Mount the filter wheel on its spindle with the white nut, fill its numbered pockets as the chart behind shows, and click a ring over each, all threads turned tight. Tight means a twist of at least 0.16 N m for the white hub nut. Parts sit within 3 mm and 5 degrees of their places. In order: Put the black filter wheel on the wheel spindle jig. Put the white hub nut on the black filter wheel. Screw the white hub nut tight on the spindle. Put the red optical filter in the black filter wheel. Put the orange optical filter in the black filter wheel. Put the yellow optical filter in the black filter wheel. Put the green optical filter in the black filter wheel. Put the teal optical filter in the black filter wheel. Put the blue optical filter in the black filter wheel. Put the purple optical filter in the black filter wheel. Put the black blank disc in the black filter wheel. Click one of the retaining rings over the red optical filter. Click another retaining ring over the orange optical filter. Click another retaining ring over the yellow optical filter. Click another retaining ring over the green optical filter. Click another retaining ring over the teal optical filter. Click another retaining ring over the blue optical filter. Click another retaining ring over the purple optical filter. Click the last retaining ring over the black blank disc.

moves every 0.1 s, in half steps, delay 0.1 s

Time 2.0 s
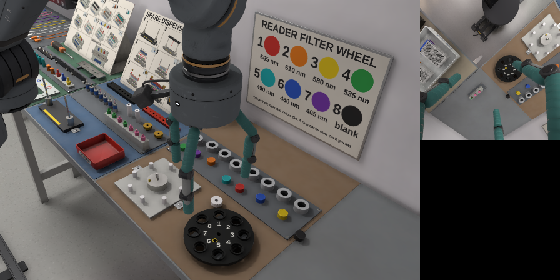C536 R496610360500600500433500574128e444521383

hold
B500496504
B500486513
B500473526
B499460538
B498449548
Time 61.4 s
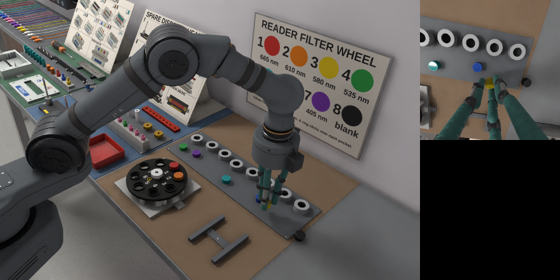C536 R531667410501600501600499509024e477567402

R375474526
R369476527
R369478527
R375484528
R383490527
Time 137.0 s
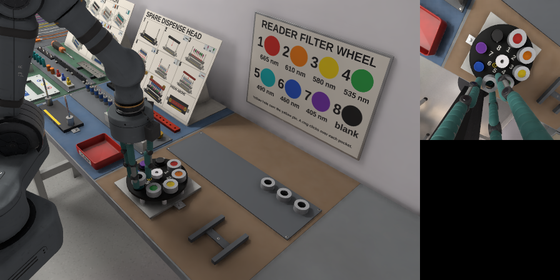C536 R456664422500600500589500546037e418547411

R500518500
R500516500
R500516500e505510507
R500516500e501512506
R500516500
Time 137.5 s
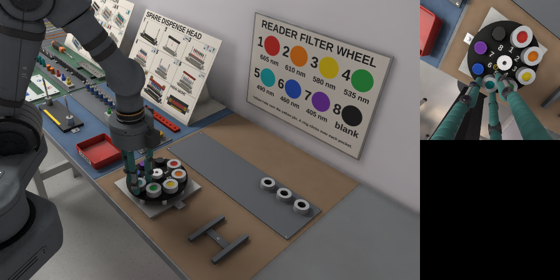C536 R456668422500600500589500545037e420548412

R500506500
R500494500
R500492498
hold
hold
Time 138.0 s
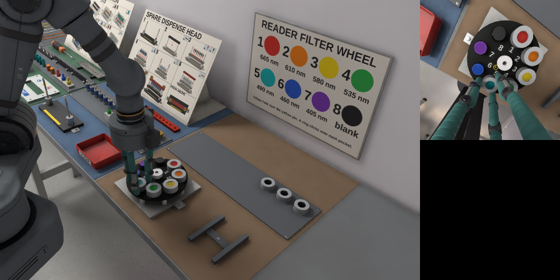C536 R456668422500600500589500546037e419549412

R500496498500500500510
R500496498500500500509
hold
R500494500
R500482502
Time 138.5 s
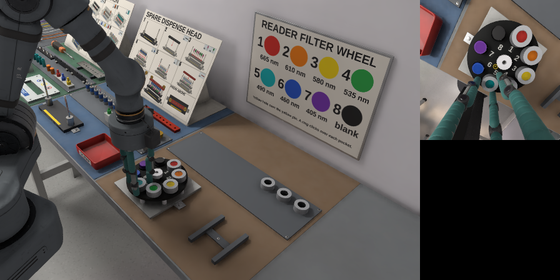C536 R456668422500600500589500545046e418548412

R504470503500500500505
R528470504500502500500
R555478507500506500500
R581486511500508502500
R597492513500508502500
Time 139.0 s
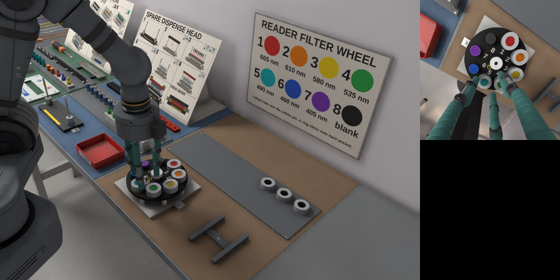C536 R462662423501600500590499544051e419548411

R615496515500508500500
R627500515500506498500
R633506518502506498500
R633508518502508498500
R633512518502508498500
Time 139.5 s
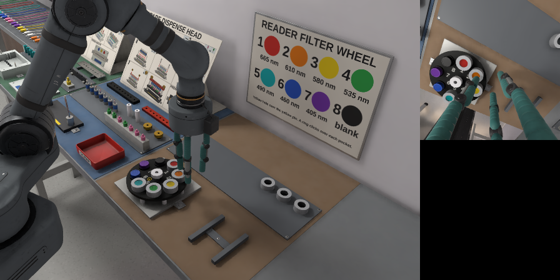C536 R492661427499600499593501538051e444556414

R633516518502508498500
R625520517503508496500
R619522516503506496500
R601522514503506496500
R585522511503508496500
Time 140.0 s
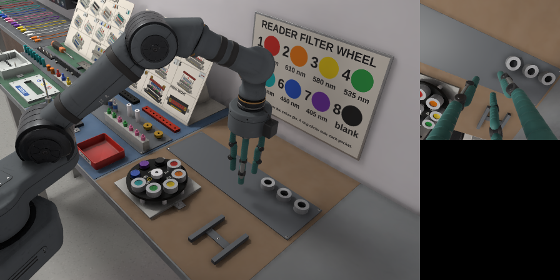C536 R529666431499600499595502530051e477576416

R563522509503506496500
R543518508502504498500
R524510505
hold
R502500500
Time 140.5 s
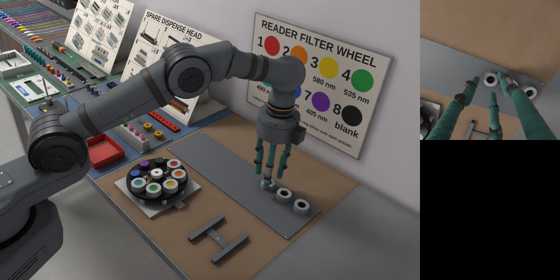C536 R541670433499600500597501526051e487586415

R500500500500500498500
hold
hold
R502514500
R502528500
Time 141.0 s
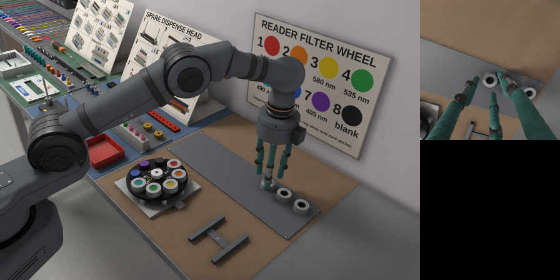C536 R542671433500600500597500526051e486586415

R500528500
R500518500500500498477
R500508500
R500504500
hold
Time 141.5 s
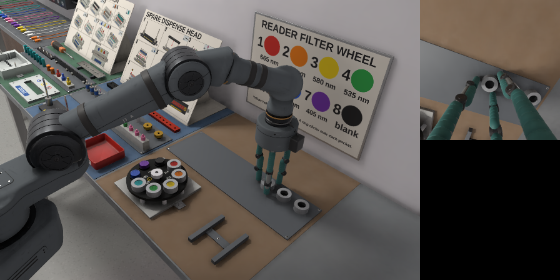C536 R542676433501600500597499526046e486587416

hold
hold
hold
hold
R500478500
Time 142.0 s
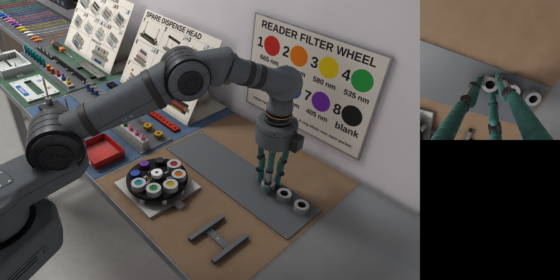C536 R542676433501600500597499526036e486587416

R494458499
R466456499500504500500
R432468499500506502500
R403470501500506502500
R387470501498508502500
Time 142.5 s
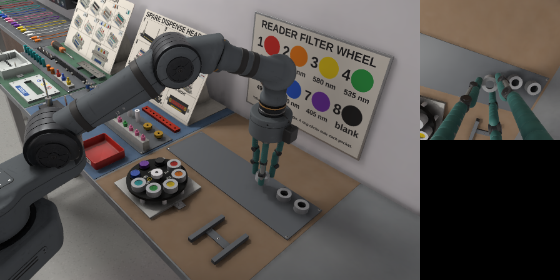C536 R535668433501600501597499524036e479578416

R375472497498508502500
R369476497497508504500
R367478498497506504500
R367480498497506504500
R365484498497508504500
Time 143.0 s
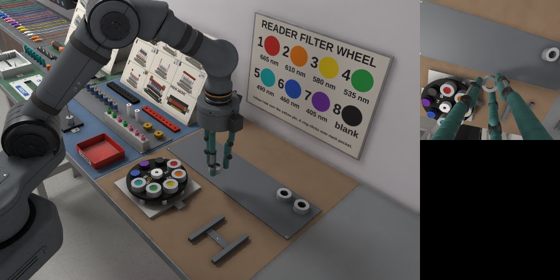C536 R498660433501600501599499517036e444557417

R367488498497508504500
R373494499497508504500
R379500500497508504500
R395506500498508502500
R415512499498506502500
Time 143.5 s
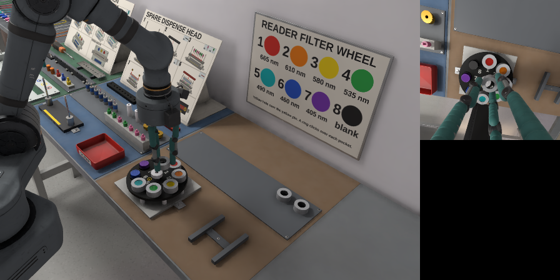C536 R468658433501600501599499510036e422549415

R438518498499506504500
R458520500500504502500
R478512501
hold
R500500500
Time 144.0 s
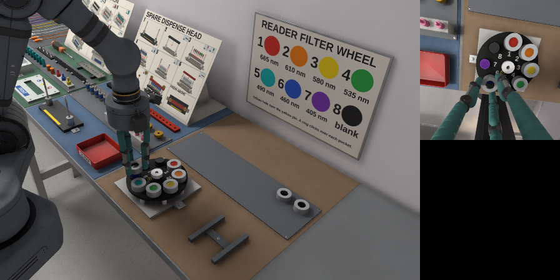C536 R452662433500600500600500506036e412548415

hold
R500502500
R500514500
R500526500
R500528500
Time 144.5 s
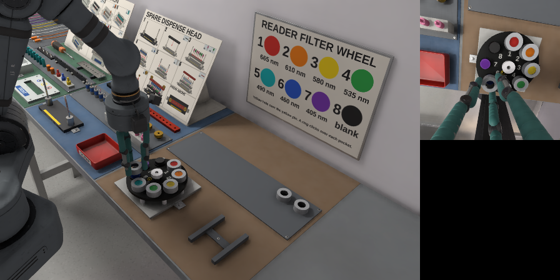C536 R452664433500600500600500506036e414549415

R500520500
R498516500
R500516500
R500518500
R502518500
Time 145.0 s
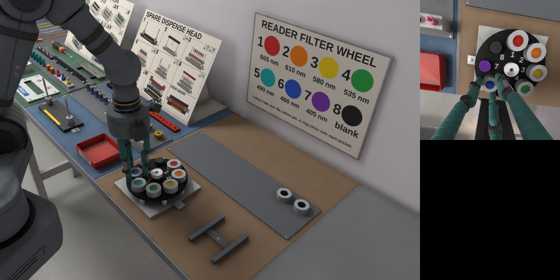C536 R452668433500600500600500506037e416550417

R502510500
R500498500
R500496500
hold
hold
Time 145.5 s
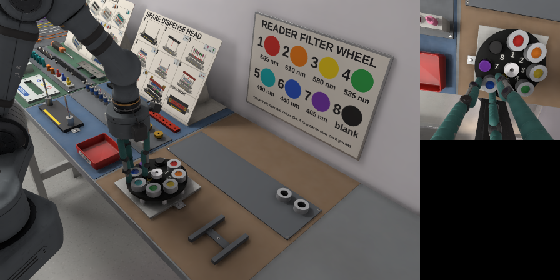C536 R452668433500600500600500506036e416550416

R502498500500502500510
R502500500500502500509
R502498498
R500494500
R500482500
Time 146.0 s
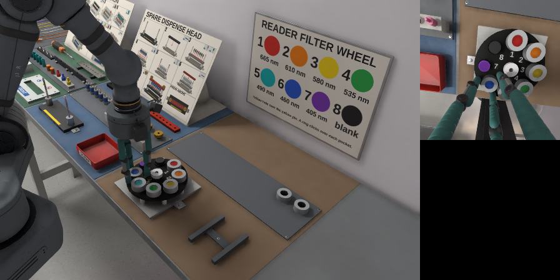C536 R452668433500600500600500505046e416550416

R504472499500498500506
R527472498500494500500
R555478495500490502500
R582486493500488502500
R598492491500488500500
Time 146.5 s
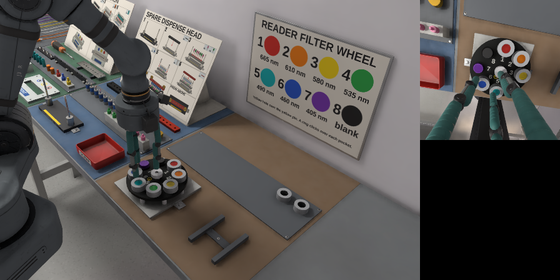C536 R463661432500600500599500511052e421549415

R611496489500488500500
R623500486500486500500e593532502
R633504486500486500500
R633506488500488498500
R629508487502488498500
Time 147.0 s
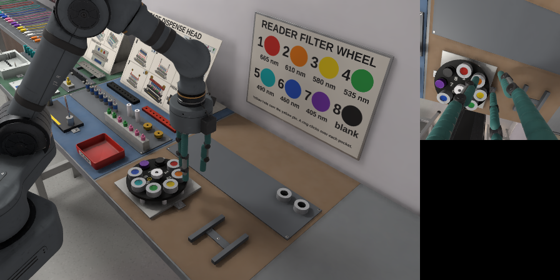C536 R495661428498600499597502523052e447558416

R631510487503486496500
R631514487503486496500
R631516487502488498500
R625520489502488498500
R616522489503486496500
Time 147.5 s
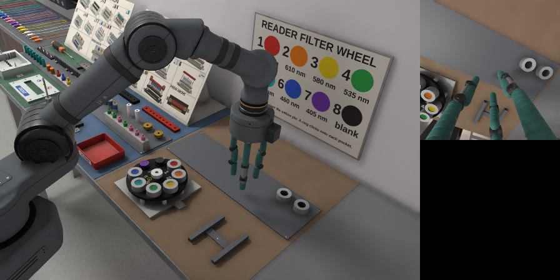C536 R527665425498600499594502534052e471570413

R598520493503486496500
R581520495503488496500
R563518496501490496500
R547516498500492498500
R524510501502496498500
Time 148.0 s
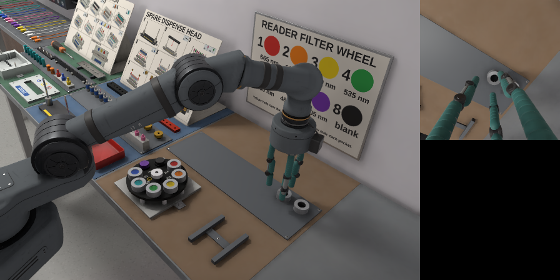C536 R550670422499600499589502545052e494591407

R510504499
hold
hold
R500512502500498498500
R500524502
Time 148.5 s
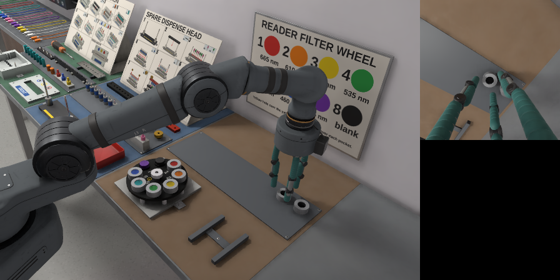C536 R551671422500600500589501545052e495592407

R499524504
R500518502500500498477
R500510500
R500504500
hold
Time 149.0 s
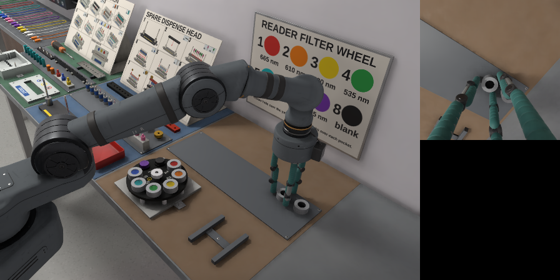C536 R551676423501600500589499546040e494592408

hold
hold
hold
hold
R500478500
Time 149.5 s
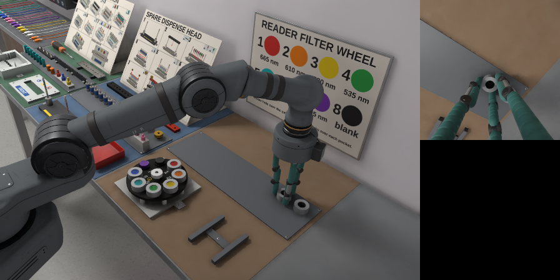C536 R551676423501600500589499546037e494592408

R494456501
R469452506500494500500
R438464512500488502500
R410470520500486502500
R394474522498486502500
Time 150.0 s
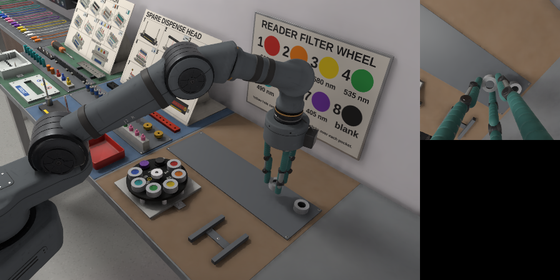C536 R543667424501600501586499551037e488583409

R386478523498484502500
R382480522498484502500
R380484524497486504500
R380486524497486504500
R380488524498484502500
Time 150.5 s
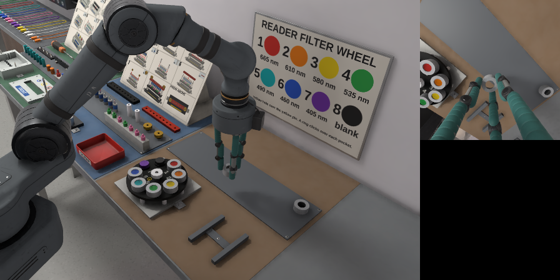C536 R512661431501600501578499562037e462563415

R380490524498484502500
R377492526499484504500
R379494526499484504500
R384498525498484502500
R392502524498486502500
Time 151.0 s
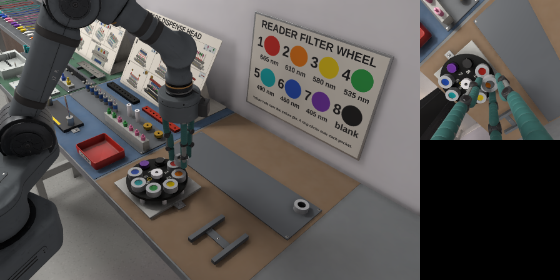C536 R476659439501600501567499574037e431551418

R407506520500486502500
R425510516500486502500
R444512511500486502500
R458512509500490502500
R479508505500494502500
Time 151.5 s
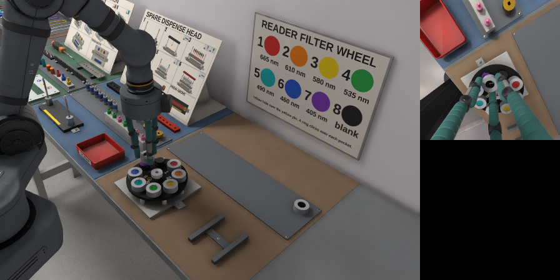C536 R458661443501600500558500581037e420549419

hold
hold
hold
R500514500
R500528498
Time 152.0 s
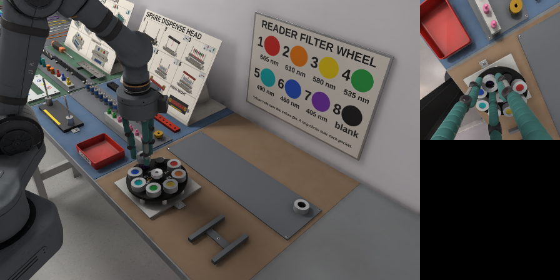C536 R457663443500600500557500582037e420549420

R500528498
R502520500
R500516500
R500516500
R500516500
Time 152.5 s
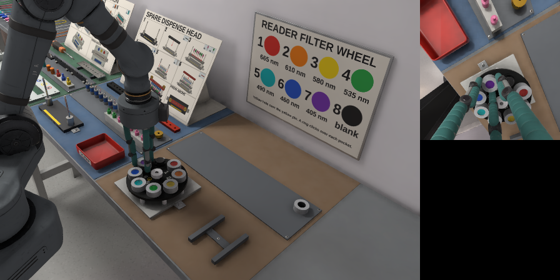C536 R457668443500600500557500582037e422551421

R500518500
R500506500
R500496500
R500494500
hold
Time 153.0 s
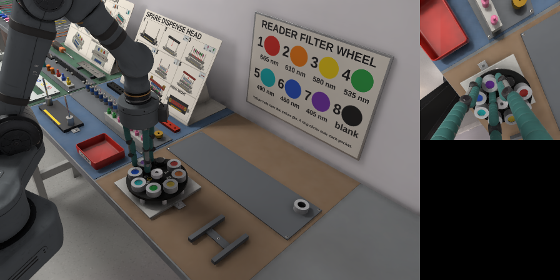C536 R457668443500600500557500582037e422551421

hold
R500498498500500500510
R500498498500500500509
hold
R502494500
R500480502
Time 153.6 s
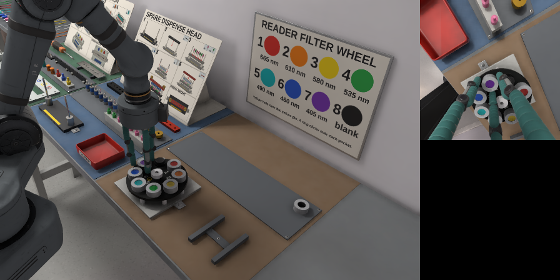C536 R457668443500600500557500582046e422550421

R504468499500502500505
R525470491500508500500
R551478485500514500500
R576486478500518500500
R590492474500518500500
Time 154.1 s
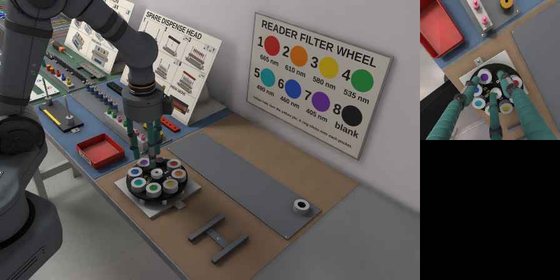C536 R462661441500600500561499579051e422549418

R605496470500520498500
R613498467500520498500
R620500466500520498500
R620504466502520498500
R618506465503518496500
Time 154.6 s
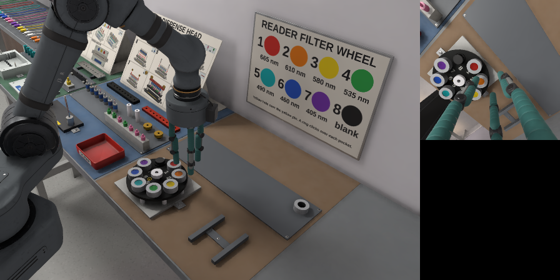C536 R494660432501600500576499565051e448556415

R618508465501518496500e583542485
R620510466501520496500
R620512466503520496500
R618512465503520496500
R615514467503520496500
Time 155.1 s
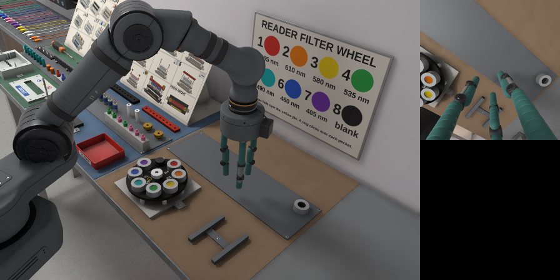C536 R525663422502600501586498550051e472569410

R613518469503520496500
R607520472503518496500
R592520474503518494500
R577518480503518494500
R558516486503516496500
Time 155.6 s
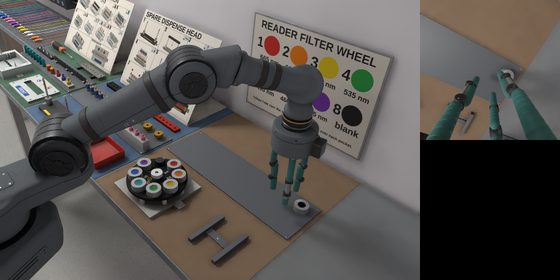C536 R551667414503600501593497536051e491584403

R542516491503512496500
R523510497
R508502501500502498500
hold
hold
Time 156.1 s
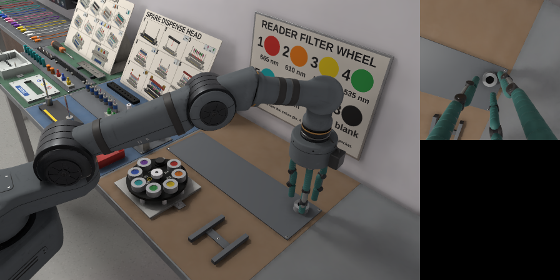C536 R560670412505600501596495527051e498594399

hold
hold
R500514502
R501528504
R501528504
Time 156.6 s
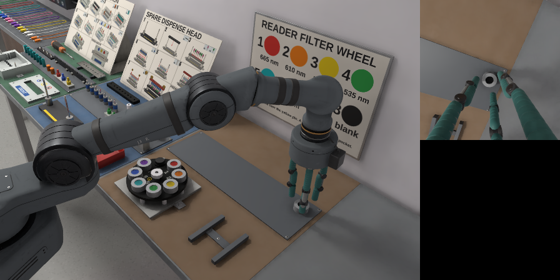C536 R560671412505600501596495527051e498594400

R502518500500500500478
R500510498
hold
R500502502
hold
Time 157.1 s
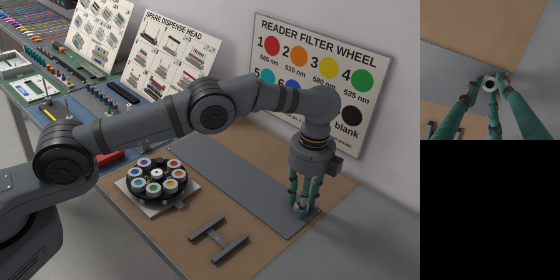C536 R560676412505600501596495527038e499596400

hold
hold
R498488502
R489476505
R468472512
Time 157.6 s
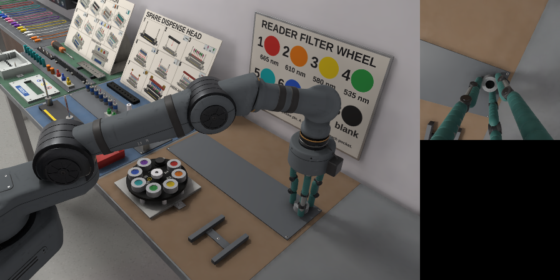C536 R560674412505600501596495527037e498594400

R445474519500498500500
R426476526
R409474532498498500500
R394474536498498502500
R384472541
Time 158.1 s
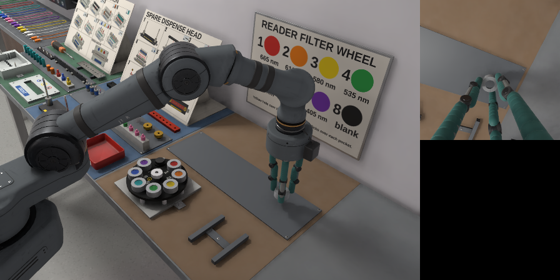C536 R542667419506600502596493528037e478575409

R377472544497498504500
R377476544497496504500
R379478542
R377480544500498502500
R377484544500498502500
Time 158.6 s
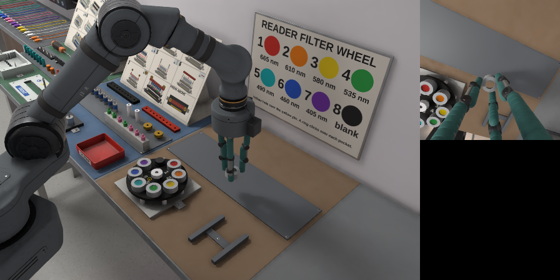C536 R513661430506600502595493530037e456562415

R379488544
R381492543497498504500
R390498540
R406506536500498502500
R423512530500496502500
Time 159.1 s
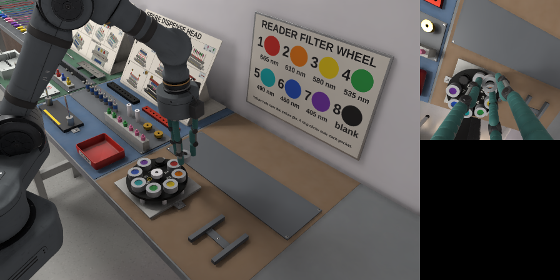C536 R478659443506600502595494532037e427553420

R443516521
R460518515
R481510508
R494504503
R500500500
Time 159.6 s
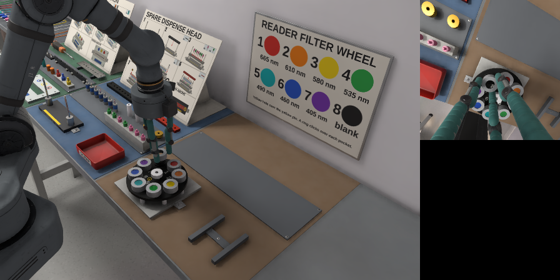C536 R467662447505600502594494533037e422552422

hold
R500502500
R500514500
R500526498
R500526500
R500520500e501514506
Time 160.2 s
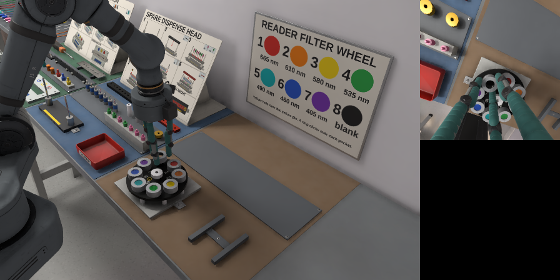C536 R467665447505600502594495533037e423553422

R500516500e497510504
R498516500
R500516500
R500518500
R500506500
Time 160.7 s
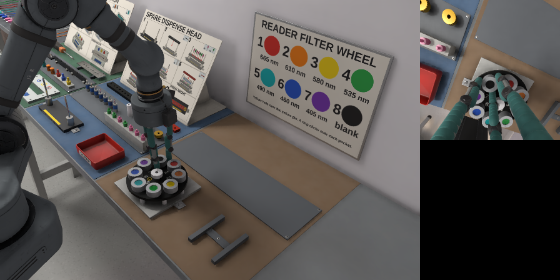C536 R467668447505600503594494533037e424555423

R500496498
R500494498
hold
hold
R500498500500500500510
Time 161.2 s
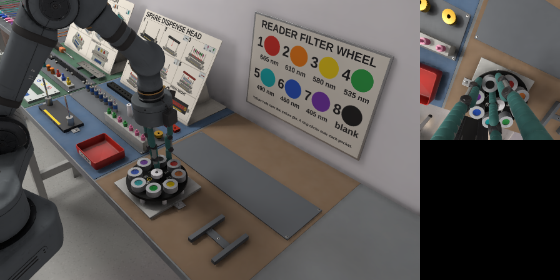C536 R467668447505600502594495533037e424555423

R500498500500500500509
hold
R500494500
R500478500
R500460500500500500535
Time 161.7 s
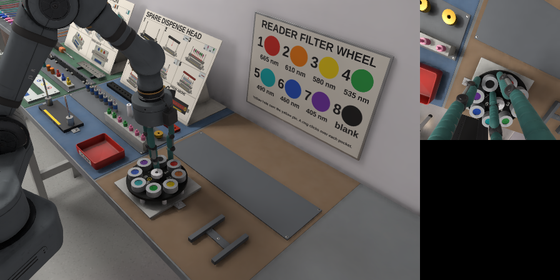C536 R467667447505600502594495533046e424555423

R498440500
R498426500
R500416500
R500412500
R500424500
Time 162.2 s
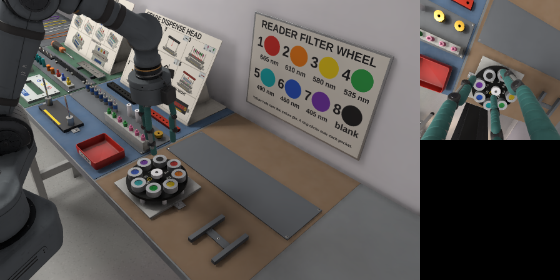C536 R467648447505600502594494533075e415549418

R500440500
R500458502
R500474500
R500486500
R500496500500500500500
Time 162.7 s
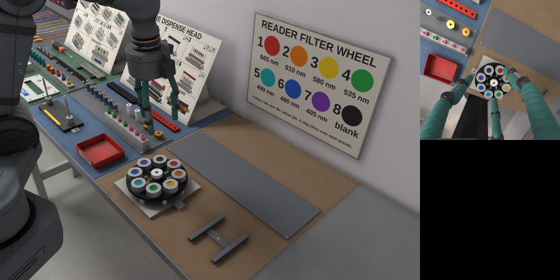C536 R467635447505600502594495533081e413547416

hold
hold
hold
hold
hold
